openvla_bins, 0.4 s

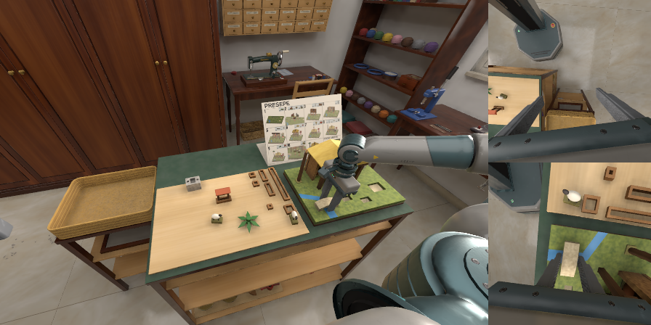R 315 153 735, 0 75 67, -26 -64 72, 41. L -468 134 301, 0 75 66, -89 30 -34, 128. Base. Head -27 41. Camera 1450, 0 -75 -66

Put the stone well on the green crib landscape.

127 106 109 128 128 129 82 128 128 128 128 128 128 255 128 128 128 128 128
